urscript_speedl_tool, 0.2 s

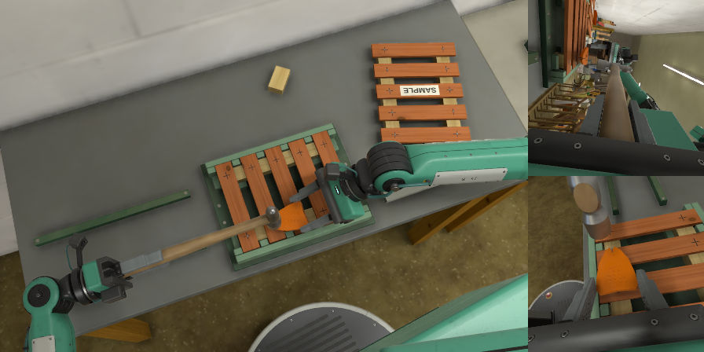R 79 983 278, -71 67 -23, -31 -1 95, 55. L -190 917 172, 94 -8 33, -8 -100 -3, 32. Base. Camera 1060, 0 94 34, 100 0 0

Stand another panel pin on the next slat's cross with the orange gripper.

speedl(in_tool([-0.012, 0.001, 0.022, -0.01, 0.02, -0.01]), a=5) # right
rq_move(152) # right
speedl(in_tool([-0.001, -0.002, 0.000, 0.00, 0.00, 0.00]), a=5) # left
rq_move(255) # left
set_base([0.000, 0.000, 0.00])
